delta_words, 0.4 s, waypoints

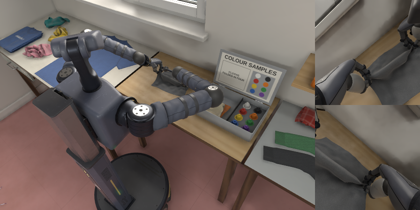R 73 991 1023, -1 100 1, 59 0 81, 0, tips 17 43 123, 24 55 125, 6 53 123, -10 42 57, -22 41 51. L -98 952 1130, 8 100 5, -69 9 -72, 0, tips 17 -43 122, 23 -57 125, 7 -56 124, -10 -43 56, -22 -42 51. Base. Camera 1006, -8 75 66, 99 11 0

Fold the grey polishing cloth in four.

R left 2 down 3 near 4 tipaway 0 open 29t498481502i500511500m501514502r501498508l501497508 L right 0t502479490i499511496m499511495r500500500l501501500 B500500500
